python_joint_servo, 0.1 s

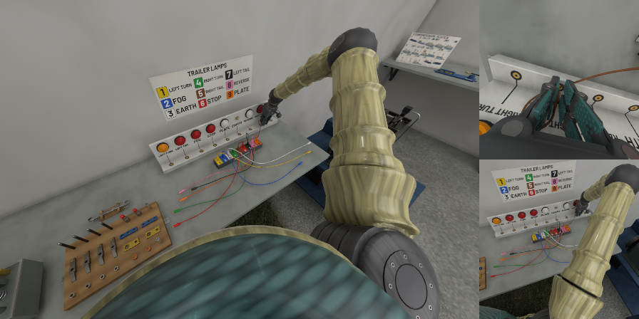R joints 117 39 8 72 -24 -29 -24, 889 -601 76, 32 4 -95, -14 99 0, 11. Torso joints 701. Base. Head -26 49. Camera 120 -35 746, 59 -29 -76, -44 -90 0
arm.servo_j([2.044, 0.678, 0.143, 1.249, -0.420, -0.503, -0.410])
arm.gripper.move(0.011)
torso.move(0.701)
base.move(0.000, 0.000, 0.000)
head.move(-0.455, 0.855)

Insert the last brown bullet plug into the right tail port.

arm.servo_j([2.041, 0.675, 0.145, 1.250, -0.418, -0.501, -0.409])
arm.gripper.move(0.000)
head.move(-0.452, 0.855)
